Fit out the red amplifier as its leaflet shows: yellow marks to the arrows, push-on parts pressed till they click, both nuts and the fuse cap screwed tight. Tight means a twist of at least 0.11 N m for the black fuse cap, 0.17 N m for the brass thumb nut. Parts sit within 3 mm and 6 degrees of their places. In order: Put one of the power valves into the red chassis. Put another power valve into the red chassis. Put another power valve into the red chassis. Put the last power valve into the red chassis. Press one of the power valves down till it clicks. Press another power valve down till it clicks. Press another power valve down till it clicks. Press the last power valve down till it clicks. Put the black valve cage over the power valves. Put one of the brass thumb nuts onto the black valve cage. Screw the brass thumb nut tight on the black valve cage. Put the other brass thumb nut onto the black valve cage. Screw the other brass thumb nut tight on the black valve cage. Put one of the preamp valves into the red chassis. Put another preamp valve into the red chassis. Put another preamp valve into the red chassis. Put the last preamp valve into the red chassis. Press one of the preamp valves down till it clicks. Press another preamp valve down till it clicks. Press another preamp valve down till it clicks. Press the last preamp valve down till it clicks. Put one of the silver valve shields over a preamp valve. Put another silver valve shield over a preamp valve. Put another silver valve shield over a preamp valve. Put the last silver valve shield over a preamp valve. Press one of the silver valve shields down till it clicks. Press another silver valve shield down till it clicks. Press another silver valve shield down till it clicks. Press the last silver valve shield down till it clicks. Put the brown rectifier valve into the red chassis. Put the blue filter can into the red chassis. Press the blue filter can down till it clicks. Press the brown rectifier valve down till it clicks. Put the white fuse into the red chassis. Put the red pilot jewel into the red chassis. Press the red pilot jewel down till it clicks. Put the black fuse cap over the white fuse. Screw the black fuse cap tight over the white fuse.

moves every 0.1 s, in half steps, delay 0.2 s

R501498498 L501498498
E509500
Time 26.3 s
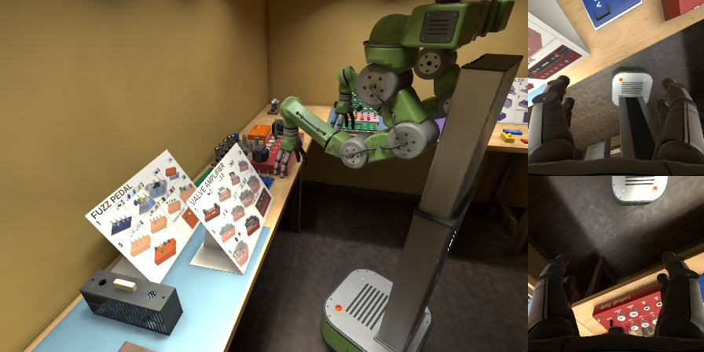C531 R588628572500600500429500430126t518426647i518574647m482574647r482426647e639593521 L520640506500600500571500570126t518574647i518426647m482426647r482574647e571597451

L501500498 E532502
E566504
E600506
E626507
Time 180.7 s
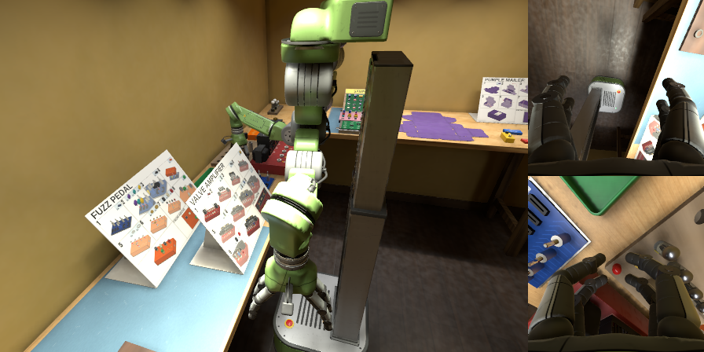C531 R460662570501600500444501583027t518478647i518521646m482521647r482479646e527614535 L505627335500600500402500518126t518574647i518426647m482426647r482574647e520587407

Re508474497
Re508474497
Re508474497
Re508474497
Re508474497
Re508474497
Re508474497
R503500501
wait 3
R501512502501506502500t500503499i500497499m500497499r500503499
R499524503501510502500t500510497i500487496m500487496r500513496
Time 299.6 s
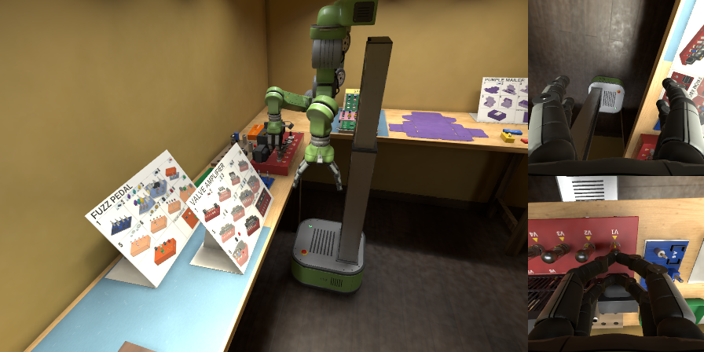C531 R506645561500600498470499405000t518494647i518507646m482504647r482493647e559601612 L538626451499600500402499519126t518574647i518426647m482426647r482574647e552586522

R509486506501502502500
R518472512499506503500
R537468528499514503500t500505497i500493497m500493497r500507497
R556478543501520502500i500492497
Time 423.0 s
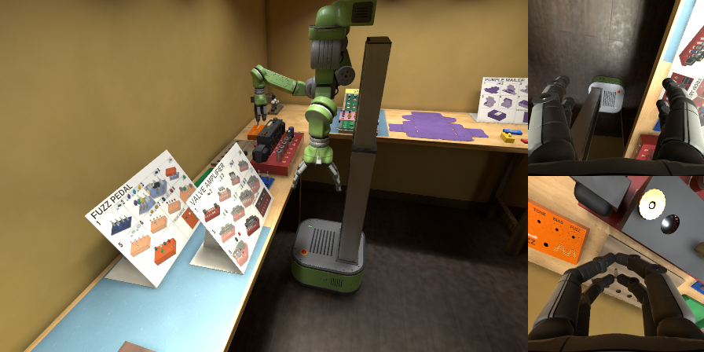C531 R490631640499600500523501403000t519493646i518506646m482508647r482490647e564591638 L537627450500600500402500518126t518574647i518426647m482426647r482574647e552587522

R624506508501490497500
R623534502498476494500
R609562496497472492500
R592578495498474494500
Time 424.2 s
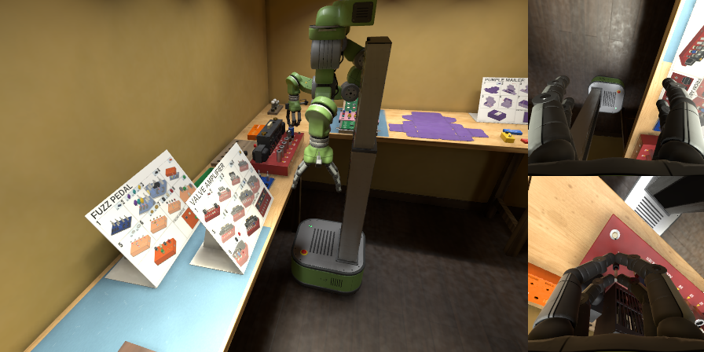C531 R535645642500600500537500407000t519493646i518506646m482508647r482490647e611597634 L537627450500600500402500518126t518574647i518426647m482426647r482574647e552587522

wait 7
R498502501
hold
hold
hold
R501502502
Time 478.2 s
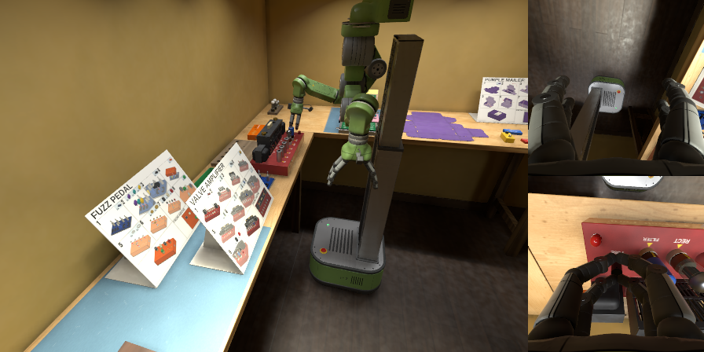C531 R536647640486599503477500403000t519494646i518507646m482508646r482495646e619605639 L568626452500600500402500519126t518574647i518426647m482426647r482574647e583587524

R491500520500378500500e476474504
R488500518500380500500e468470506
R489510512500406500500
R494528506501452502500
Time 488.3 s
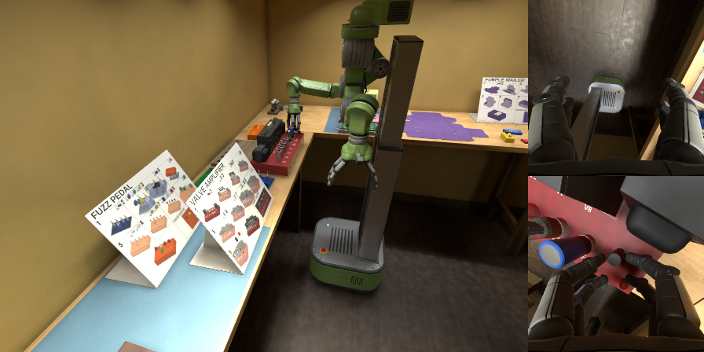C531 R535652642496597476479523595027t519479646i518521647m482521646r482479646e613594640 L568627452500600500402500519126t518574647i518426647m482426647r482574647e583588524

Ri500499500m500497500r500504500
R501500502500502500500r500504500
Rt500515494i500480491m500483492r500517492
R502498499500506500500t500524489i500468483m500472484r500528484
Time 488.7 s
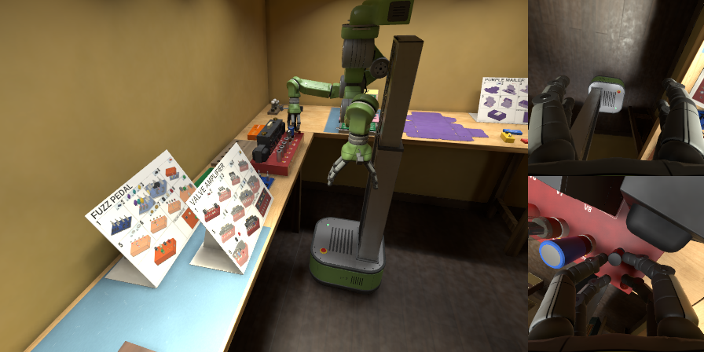C531 R535652642496597476480523595019t519481647i518517647m482515646r482485646e613594640 L568627452500600500402500519126t518574647i518426647m482426647r482574647e583588524

R503498498500522500500t500519492i500474487m500480489r500520489
R504498495500540500500t500519492i500474487m500484492
R505498492500552500500t500519492i500473487m500484492r500516492
R503498491499556503500t500523489i500468482m500479488r500521488
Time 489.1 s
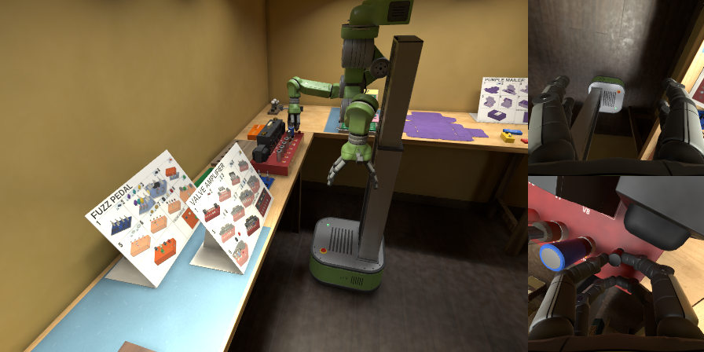C531 R535652641495597477487522597015t519484646i518514646m482505642r482495642e614594639 L568627452500600500402500519126t518574647i518426647m482426647r482574647e583588524

R502498492499558503500t500524489i500467482m500478487
R502498492498554501500t500525487i500464479m500476485r500524485
R501498494499534498500t500529484i500460474m500472480r500528481
R502498499500514500500t501532481i500456469m500468476r500532477
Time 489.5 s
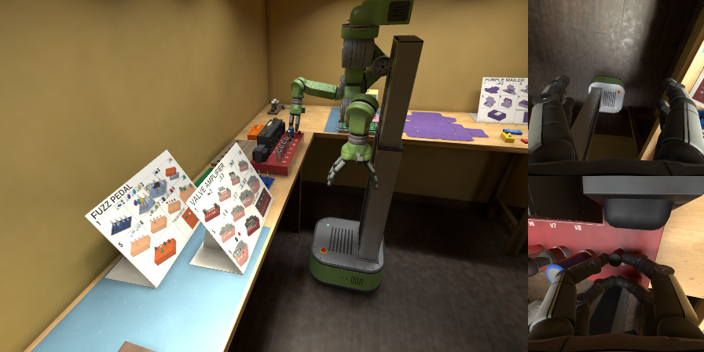C531 R535652640486597480520522595014t518484646i518514646m482505642r482495642e620597638 L568627452500600500402500519126t518574647i518426647m482426647r482574647e583588524

Rt501534478i500453464m500465472r500535472
Rt501535477i500452463m500464471r500536471
hold
Rt501535478r500536472
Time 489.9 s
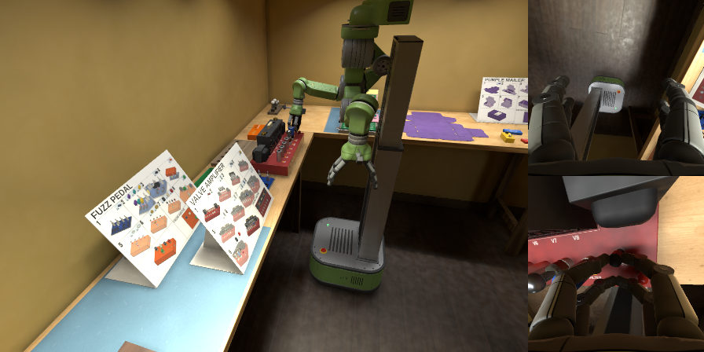C531 R535652639483597484539522589014t518485646i518514646m482504642r482495642e622598638 L568627452500600500402500519126t518574647i518426647m482426647r482574647e583588524

hold
Rt500526486i500463478m500473482r500527482
Rt500508497i500488496m500491496r500509496
Rt500499500i500500501m500500501r500499500
Rt500499500i500501500m500501500
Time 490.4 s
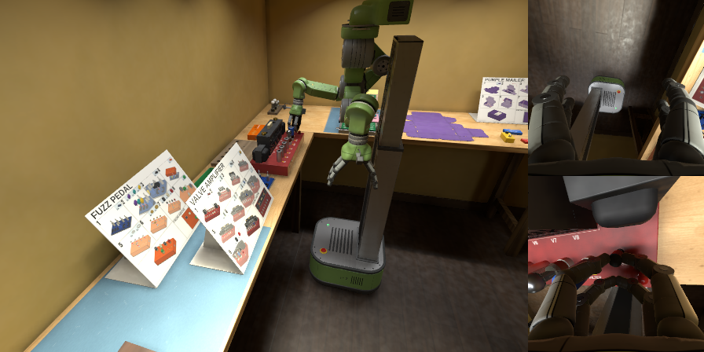C531 R535652639483597484539522589014t518485646i518514646m482504642r482495642e622598638 L568627452500600500402500519126t518574647i518426647m482426647r482574647e583588524

Rt500499499i500501499m500501499r500499499
Rt500498499i500501499m500502499r500499499
Rt500497500i500502499m500502500r500498500
Ri500502499m500502500
Rt500499500i500502500
Rt500501500m500507502r500494502
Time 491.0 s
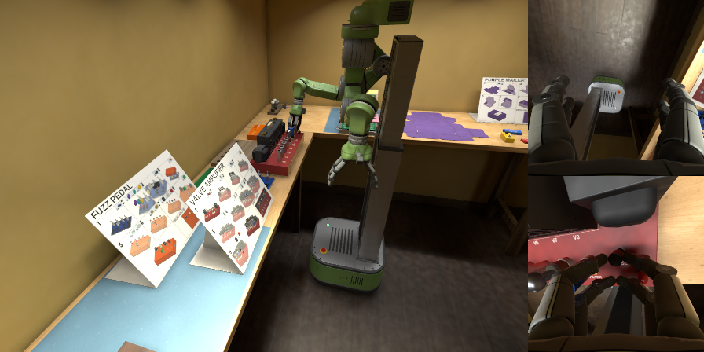C531 R535652639483597483539522589022t518480646i518518646m482508643r482491642e622598638 L568627452500600500402500519126t518574647i518426647m482426647r482574647e583588524

Rt500500501i500502501m500509503r500491503
Rm500510503r500491503
Rm500507502r500493502
R501500502500496500500m500505501
R500500504499482498500m500503501r500497501
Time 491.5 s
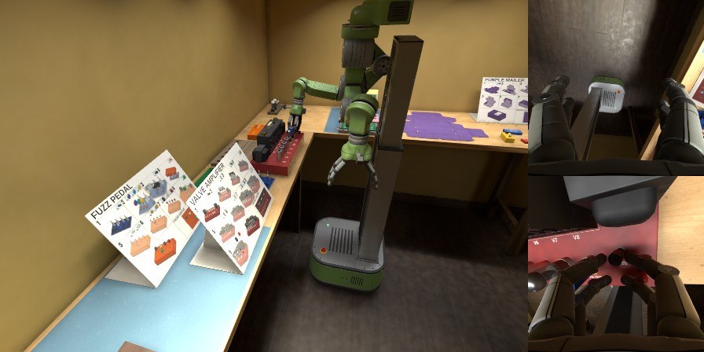C531 R535652639483597483539522589025t518480647i518520646m482516645r482484645e622598638 L568627452500600500402500519126t518574647i518426647m482426647r482574647e583588524

R501500509501462497500
R500500512502438499500t500499500
R500500514500426500500
R500500512497434499500
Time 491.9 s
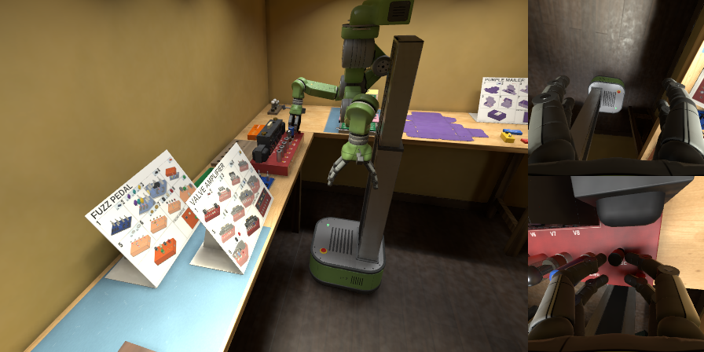C531 R535652639485597482531522592025t518480647i518521647m482520646r482480646e619597638 L568627452500600500402500519126t518574647i518426647m482426647r482574647e583588524

R501498509497452499500
R500498504498476501500
hold
hold
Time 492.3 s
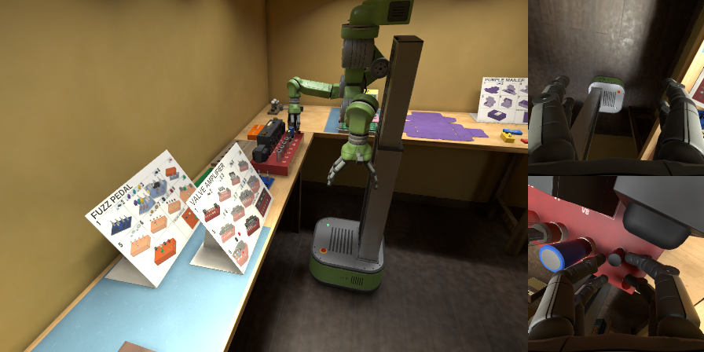C531 R535652641495597477486523596026t518479647i518521647m482521646r482479646e613595640 L568627452500600500402500519126t518574647i518426647m482426647r482574647e583588524

Rt500504500i500497500m500497500r500503500
Rt500506500i500495500m500495500r500505500
Ri500495500
Ri500495500m500495500r500505500
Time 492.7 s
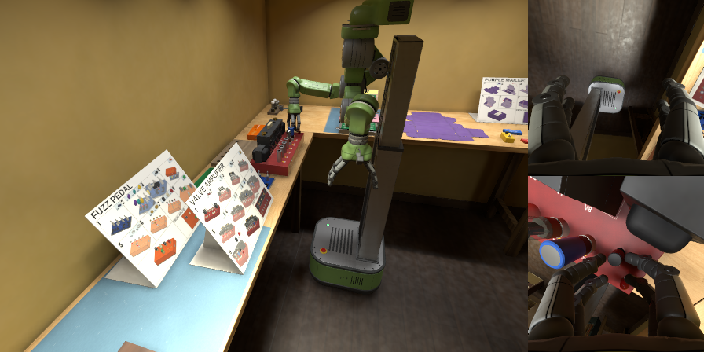C531 R535652642496597476480523595025t518479647i518520647m482520647r482480646e613594640 L568627452500600500402500519126t518574647i518426647m482426647r482574647e583588524

R501500502500502500500t501500499i500499500m500495500r500505500
Rt501509497i500489496m500490497r500509497
R503500501500502500500t500524489i500469484m500472485r500528485
R503500501500504500500t500535480i500456470m500460471r500539471
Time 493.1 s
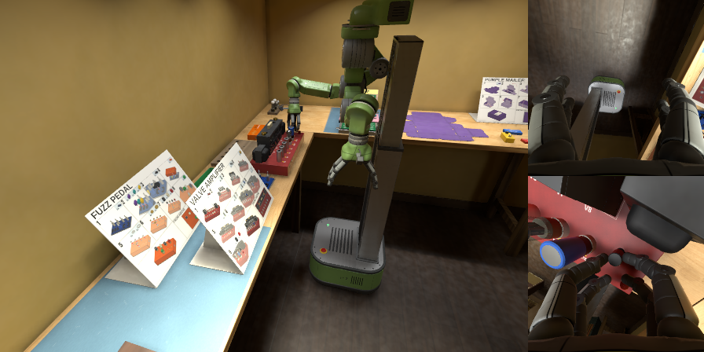C531 R535652642496597476481523595019t518482647i518517647m482515647r482485646e613594640 L568627452500600500402500519126t518574647i518426647m482426647r482574647e583588524

R503500498500522500500t500528485i500463478m500474483r500526483
R504498495500542500500t500524488i500469483m500480488r500520488
R506498494500552500500t500526486i500466480m500477486r500523486
R505498492498556501500t500529483i500462476m500473482r500526482
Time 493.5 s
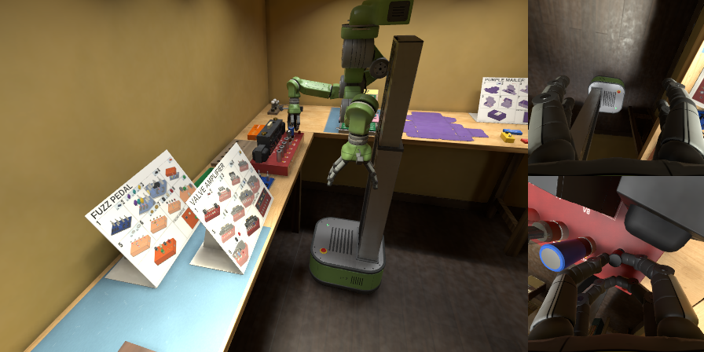C531 R535652641496597476484523596014t519485647i518514646m482505642r482495642e614595640 L568627452500600500402500519126t518574647i518426647m482426647r482574647e583588524

R505498492498558501500t501532481i500459473m500470479r500530479e530506495
R502498492500556500500t501533480i500458471m500469477r500531477e526502495
R501498494500536500500
Rm500469478r500531478
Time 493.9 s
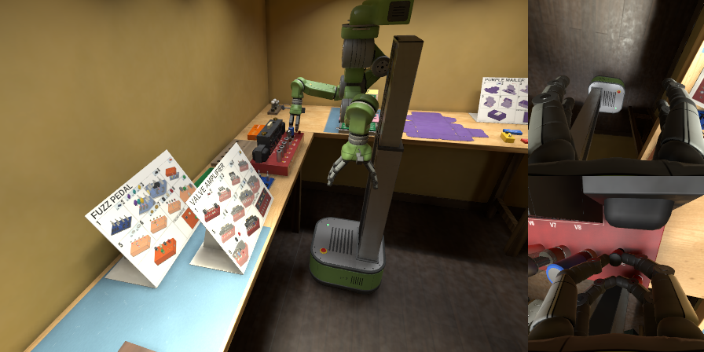C531 R535652640486597480525523594014t517485646i518514646m482505642r482495642e620597638 L568627452500600500402500519126t518574647i518426647m482426647r482574647e583588524

R501498502
hold
hold
hold
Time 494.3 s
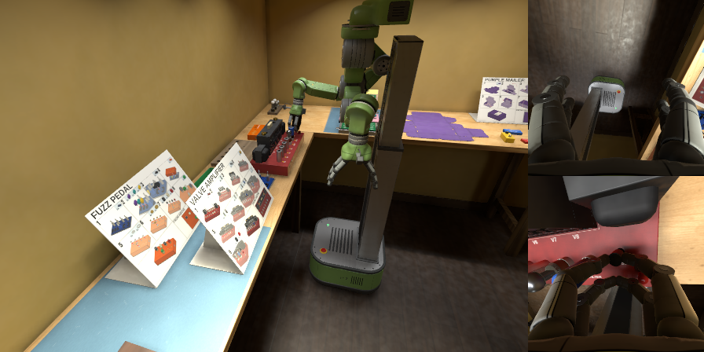C531 R535652639483597483539522589013t517485646i518514646m482505642r482495642e622597638 L568627452500600500402500519126t518574647i518426647m482426647r482574647e583588524

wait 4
Rt501517492i500476489m500483491r500517491
Rt500499500i500499500m500499500r500501500
Ri500501500m500501500r500499500
Rt500499500i500501500m500501500r500499500
Rt500499499i500501499m500501499r500499499
Rt500498500i500502500m500502500r500498500
Rt501496500i500504500m500508502r500492502
Ri500504500m500510503r500490503
Rt502498500i500502500m500510503r500490503
Rt501500500m500507502r500493502
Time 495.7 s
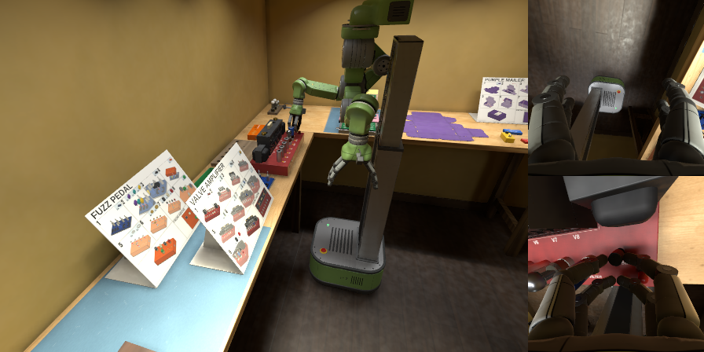C531 R535652639483597483539522589022t517481647i518518646m482509643r482491643e622597638 L568627452500600500402500519126t518574647i518426647m482426647r482574647e583588524

Rm500505501
Rr500497501
hold
hold
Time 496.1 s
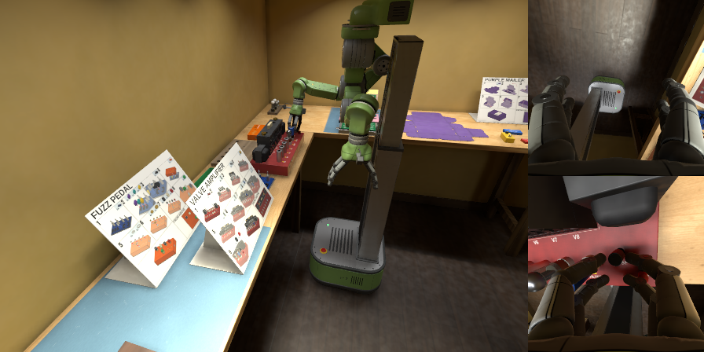C531 R535652639483597483539522589026t518479647i518521646m482519646r482481646e622597638 L568627452500600500402500519126t518574647i518426647m482426647r482574647e583588524

R502478503t500496500i500505500m500505500r500495500
R506454506503500501500
R516438514507502500500t500496500e506494498
R528436525514502500500e515504497 Le500500500
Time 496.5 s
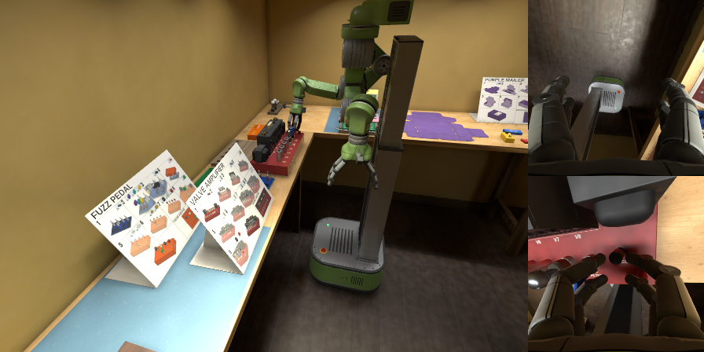C531 R535649639483597483539522589029t518477647i518522646m482522646r482478647e622597638 L568627452500600500402500519126t518574647i518426647m482426647r482574647e583588524

R539430539521502503500
R545430544525502503500
R542448539522502500500
R530470528516502499500
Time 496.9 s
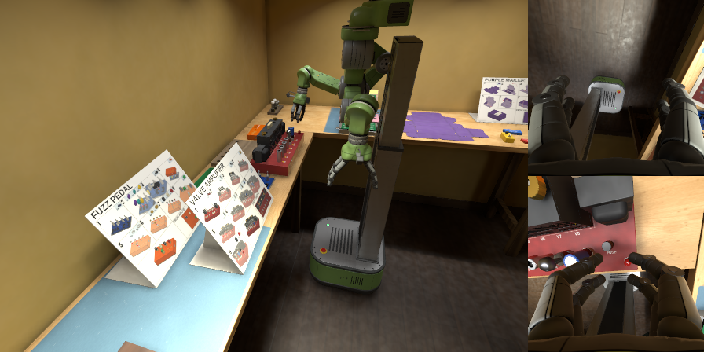C531 R540637644481598493540515590035t518475647i518525646m482525646r482475646e625596637 L568627452500600500402500519126t518574647i518426647m482426647r482574647e583588524

R518488517512502500500
R507496510
hold
hold
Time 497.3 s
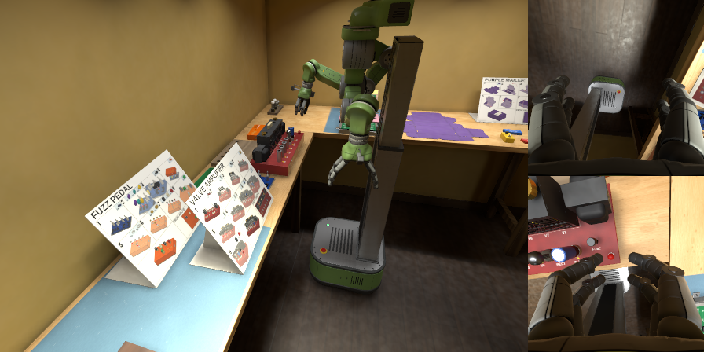C531 R547629651480598505541504591035t518475647i518526646m482525646r482475646e631592637 L568627452500600500402500519126t518574647i518426647m482426647r482574647e583588524

R503500501
R503500501
hold
hold
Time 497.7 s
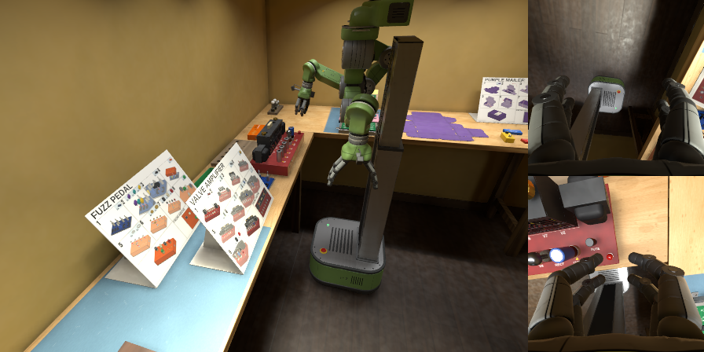C531 R547629651480598506541503591035t518475647i518526646m482525646r482475646e631592637 L568627452500600500402500519126t518574647i518426647m482426647r482574647e583588524

hold
hold
R501502502
hold
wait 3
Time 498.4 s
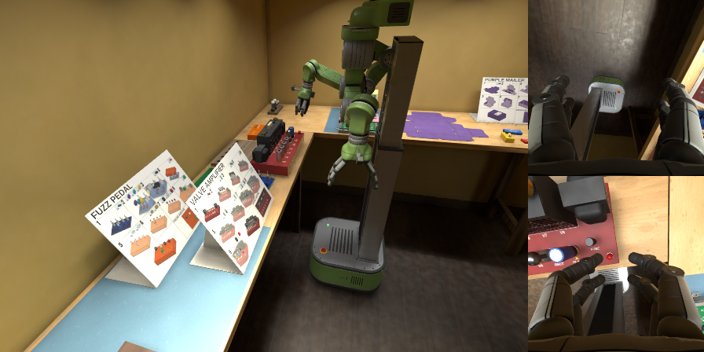C531 R547630651480598506541503591035t518475647i518526646m482525646r482475646e632592637 L568627452500600500402500519126t518574647i518426647m482426647r482574647e583588524

hold
hold
hold
hold
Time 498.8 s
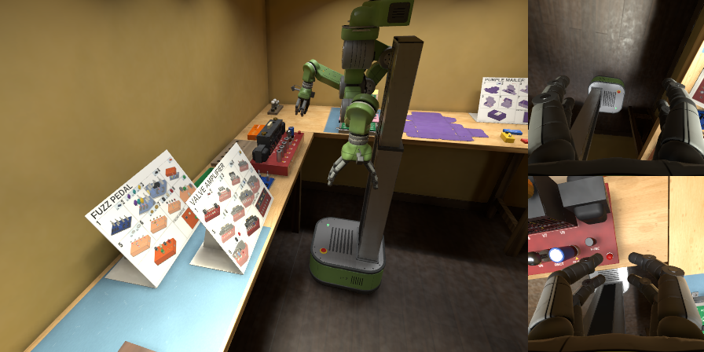C531 R547629651480598506541503591035t518475647i518526646m482525646r482475646e632592637 L568627452500600500402500519126t518574647i518426647m482426647r482574647e583588524

hold
hold
hold
hold
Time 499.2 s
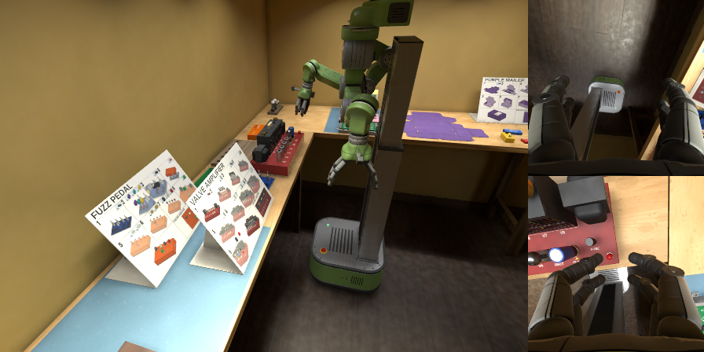C531 R547629651480598506541503591035t518475647i518526646m482525646r482475646e632592637 L568627452500600500402500519126t518574647i518426647m482426647r482574647e583588524

done
